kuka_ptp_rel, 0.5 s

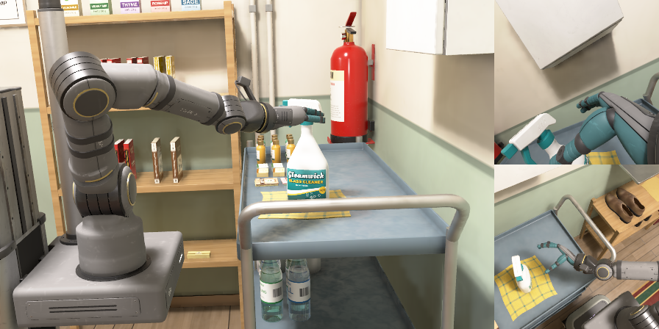R joints -89 -38 -62 136 16 -15 34, 458 209 1114, 28 93 -24, 96 -28 0, 81, tips 12 -10 103, 18 89 104, 4 89 105. Torso joints 497. Camera 363 -995 1304, -2 97 -24, 100 1 -5

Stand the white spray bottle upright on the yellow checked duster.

PTP_REL {A1 2.21, A2 -0.31, A3 1.58, A4 -0.26, A5 0.50, A6 1.67, A7 -0.31}
